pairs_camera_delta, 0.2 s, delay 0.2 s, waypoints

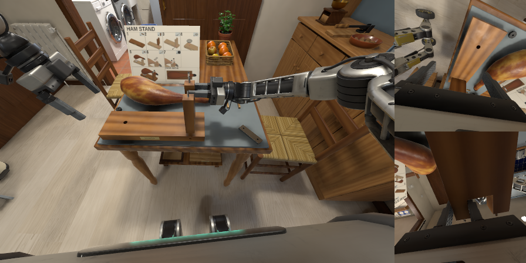R -25 -155 500, -100 -3 -1, -2 80 -60, 32. L -331 -90 408, 34 54 77, -9 -79 60, 110. Base. Head -5 53. Camera 1268, 0 -60 -80

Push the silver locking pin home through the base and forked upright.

R: position x=+0 y=+0 z=+0 rotation rx=-0.4 ry=+0.0 rz=+0.1 grip=+20 | L: position x=+0 y=+0 z=+1 | base forward=+0 left=+0 turn_left=+0.0
